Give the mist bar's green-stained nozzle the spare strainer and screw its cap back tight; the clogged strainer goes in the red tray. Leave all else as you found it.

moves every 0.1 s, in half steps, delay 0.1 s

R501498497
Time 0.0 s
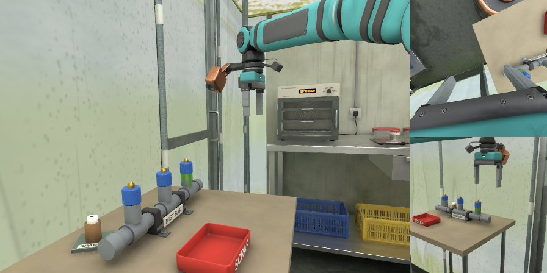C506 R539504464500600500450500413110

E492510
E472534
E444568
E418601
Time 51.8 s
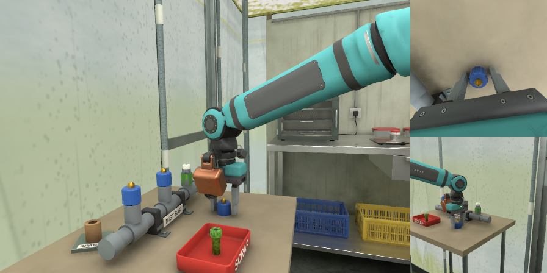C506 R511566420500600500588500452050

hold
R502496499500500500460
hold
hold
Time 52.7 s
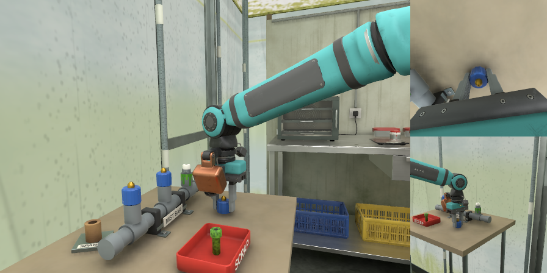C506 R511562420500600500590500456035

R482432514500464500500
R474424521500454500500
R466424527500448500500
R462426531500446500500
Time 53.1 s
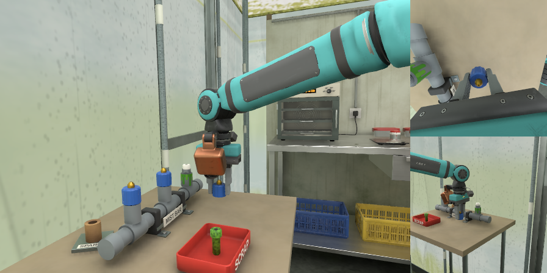C506 R507551423500600500597500478035

R457430535500448500500
R455432537500448500500
R452436537500448500500
R449440539502446500500
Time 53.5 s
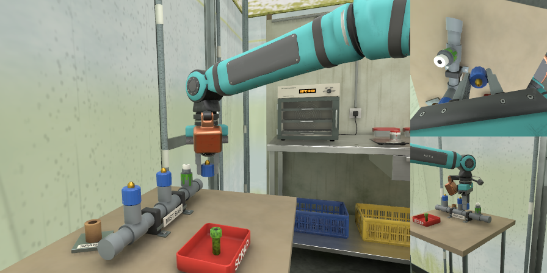C506 R499539430500600500600500510035

R446448543502446500500
R446460543500446500500
R450480540500452500500
R459498532500458500500
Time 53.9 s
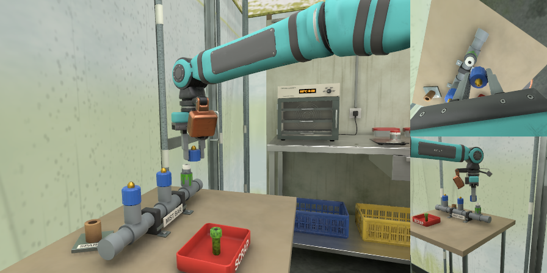C506 R489532437500600500591500541035

R473508521502472501500
R486512510502482501500
R496508502
hold
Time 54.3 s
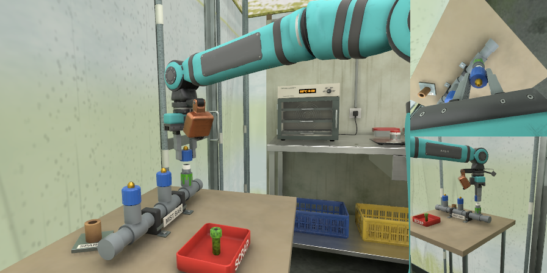C506 R485534440500600500585500553035

hold
R501498498
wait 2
R501500498
R501506498
R501516498
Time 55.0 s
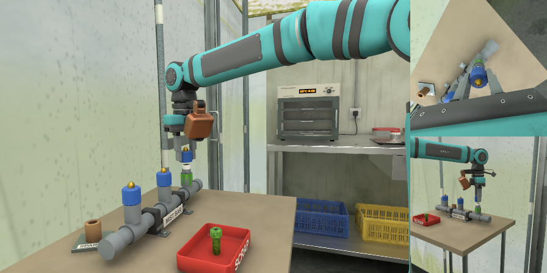C506 R485534440500600501585500553035

R501524498
R501528498
R501528498
R501520498
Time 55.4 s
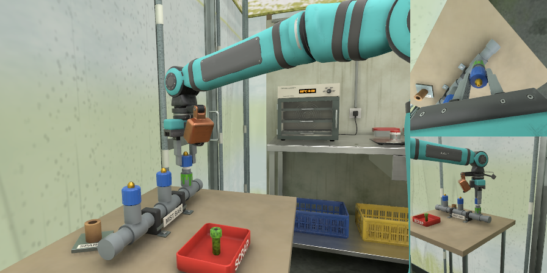C506 R485539440500600501585500553035

R501512498500508500500
R501504498500546500500
R501502498500590500500
R501502498500624500500
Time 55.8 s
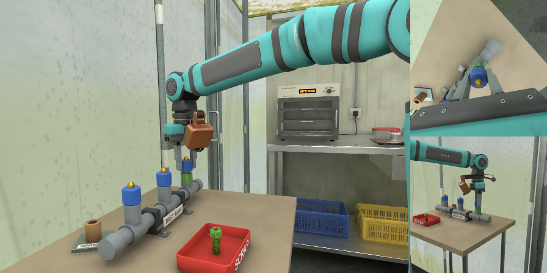C506 R485541440500600500591500541035

R501502498499638502500
R500502498500640502500
R500502498500640502500
R499502498500640500500
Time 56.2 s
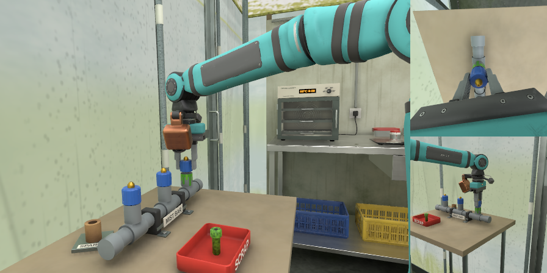C506 R486541440500600500593500463035

R499502498501640502500
R499502498501640502500
R498502499502640501500
R498502499501640503500
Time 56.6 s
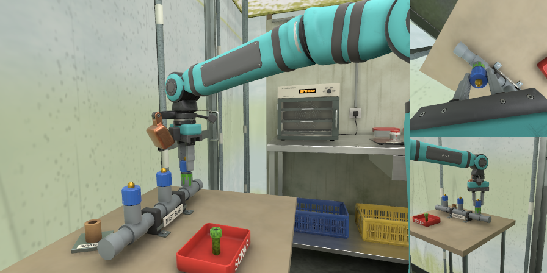C506 R486541440501600500534500406035

R498502500501640502500
R498502500502640502500
R498500500500640502500
R498500501501640502500
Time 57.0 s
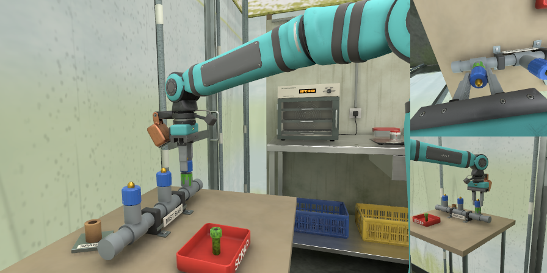C506 R486541440500600500453500412035

R498500501501640502500
R499500501501640501500
R500500500502640501500
R500500500502640501500
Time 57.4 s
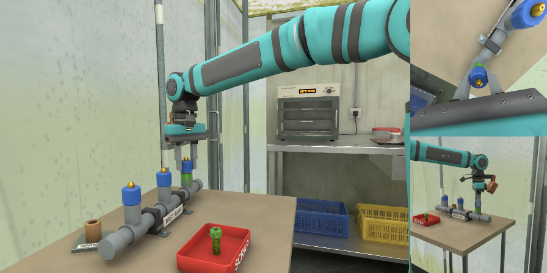C506 R486541440500600500403500475035

R500500500502640500500
R500500500502640500500
R500500500500640500500
R501500502500640500500
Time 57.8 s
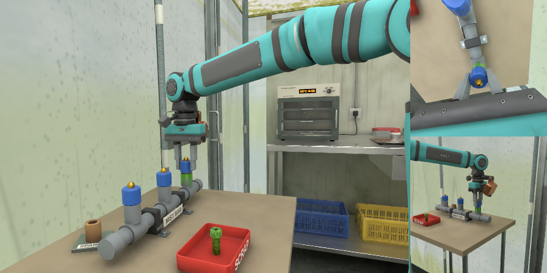C506 R485541440500600500417500556035

R501500502500640500500
R502500501500640500500
R502500501500640500500
R502500500500640500500
